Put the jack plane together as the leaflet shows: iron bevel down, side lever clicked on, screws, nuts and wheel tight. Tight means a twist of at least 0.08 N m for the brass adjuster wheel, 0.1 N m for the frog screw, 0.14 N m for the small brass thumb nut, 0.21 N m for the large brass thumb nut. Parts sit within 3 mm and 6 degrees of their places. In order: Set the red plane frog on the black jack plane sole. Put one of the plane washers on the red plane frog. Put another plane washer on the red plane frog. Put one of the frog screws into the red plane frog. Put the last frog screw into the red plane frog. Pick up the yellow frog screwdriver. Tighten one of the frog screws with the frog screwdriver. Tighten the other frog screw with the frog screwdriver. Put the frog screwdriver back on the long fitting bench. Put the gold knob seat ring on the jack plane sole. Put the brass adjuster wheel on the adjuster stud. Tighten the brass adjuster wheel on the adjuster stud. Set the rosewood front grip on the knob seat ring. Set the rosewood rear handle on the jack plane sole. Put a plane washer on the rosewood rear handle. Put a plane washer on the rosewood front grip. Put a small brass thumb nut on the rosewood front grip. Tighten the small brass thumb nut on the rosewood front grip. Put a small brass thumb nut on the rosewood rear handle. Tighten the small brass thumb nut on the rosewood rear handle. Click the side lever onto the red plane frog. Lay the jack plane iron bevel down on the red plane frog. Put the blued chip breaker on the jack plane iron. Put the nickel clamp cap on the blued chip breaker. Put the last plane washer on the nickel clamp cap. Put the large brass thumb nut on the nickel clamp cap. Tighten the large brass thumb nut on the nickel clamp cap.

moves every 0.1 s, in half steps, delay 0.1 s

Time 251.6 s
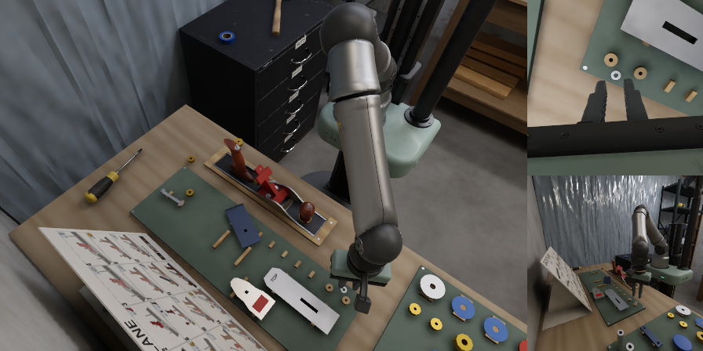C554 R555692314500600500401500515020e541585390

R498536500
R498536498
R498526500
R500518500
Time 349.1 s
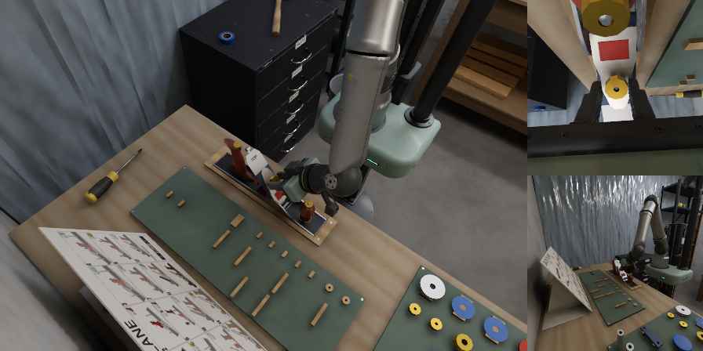C554 R513683380445571544438501422031e556568407

R509524475
R532542474
R529534482
R514508503
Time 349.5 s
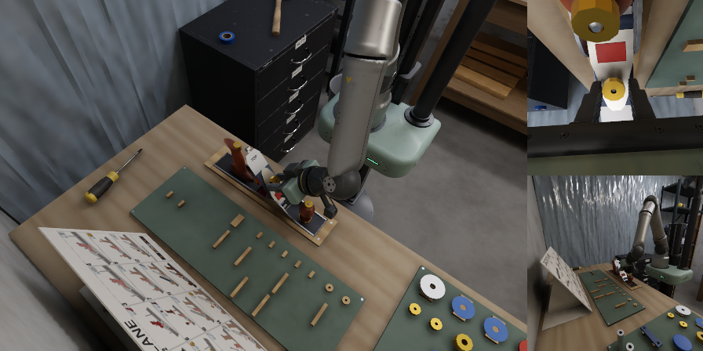C554 R514686378445570545438501422031e554570402

R491476525
R469458528
R470466516
R485492495
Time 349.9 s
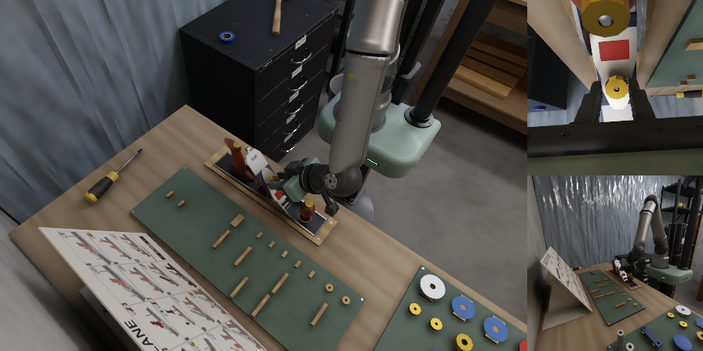C554 R513683380445571544438501422031e556568406

R511524476
R533544472
R529534482
R514508501
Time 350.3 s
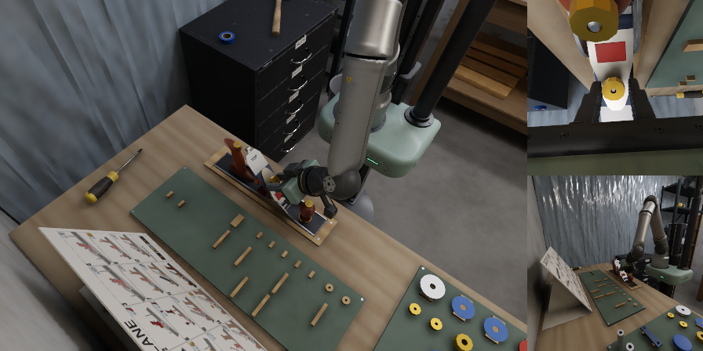C554 R514686378445570545437501422031e555570402

R489476524
R467458528
R470468516
R485494495
